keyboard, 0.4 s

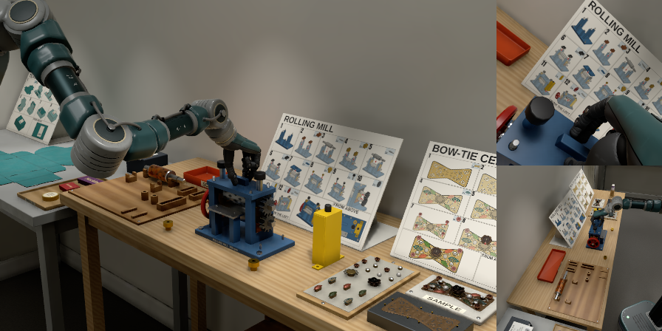R -18 492 1491, 5 100 5, 71 -7 70, 25, tips 15 27 124, 24 66 125, 6 67 125, -10 41 62, -21 39 56. Base. Camera 648, 0 29 96, 100 0 0

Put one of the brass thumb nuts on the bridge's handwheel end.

> r30 x1 ring 0 0 1 little 1 0 1
